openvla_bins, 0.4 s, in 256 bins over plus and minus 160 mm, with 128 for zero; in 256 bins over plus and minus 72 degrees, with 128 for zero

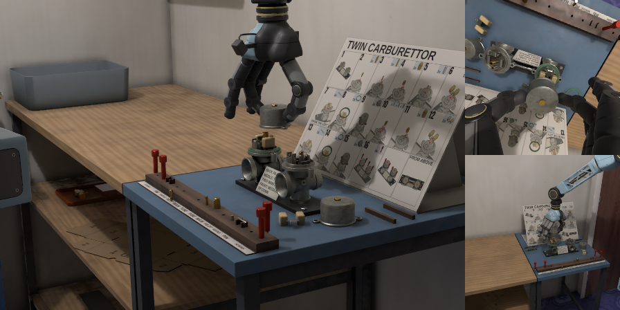R 81 -80 1490, 4 96 26, -67 -17 72, 52, tips 0 -40 165, 30 95 176, 0 36 164, -30 95 176. Base. Camera 1232, -3 -97 -24

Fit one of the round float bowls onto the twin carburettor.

118 133 128 128 127 128 62 128 128 128 128 128 128 128 128 128 128 128 128 128 128 128
